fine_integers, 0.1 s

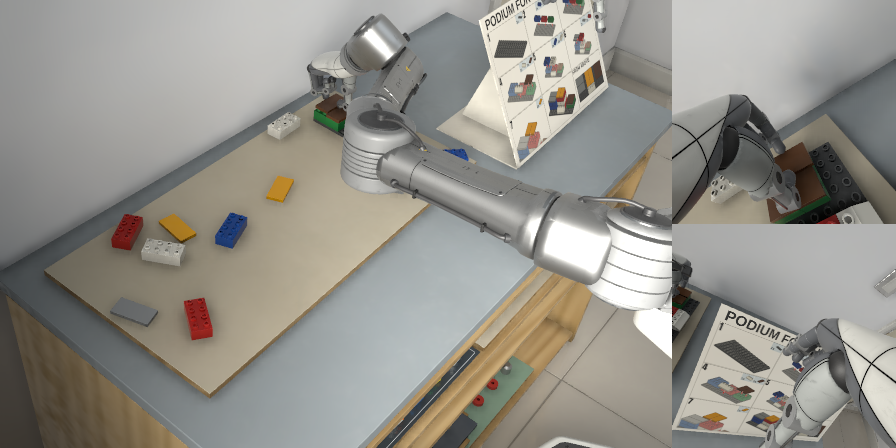R 610 -178 299, 0 0 -100, 100 0 0, 104, tips 9 -10 133, 25 112 135, 7 113 135, -11 113 131. L 857 159 50, 5 -9 -99, -95 -30 -2, 13, tips 16 -30 122, 18 -71 124, 7 -48 68, -11 -47 60. Base. Camera -295 985 979, 60 -45 -66, -54 -84 9
61010,-17758,29892,-22196,-22208,28,10370,876,-996,13307,2490,11225,13492,653,11269,13534,-1139,11309,13134,85671,15851,4954,24941,-18302,1487,1321,1635,-3035,12222,1771,-7104,12365,716,-4847,6754,-1080,-4710,6020,0,0,0

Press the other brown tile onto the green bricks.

60999,-17740,29902,-22204,-22214,37,10370,877,-993,13308,2491,11221,13493,655,11266,13535,-1140,11305,13136,85573,15957,4945,24923,-18296,1476,0,1534,-3832,12031,1881,-6324,12087,717,-4799,6780,-1079,-4648,6047,-7,1,-2
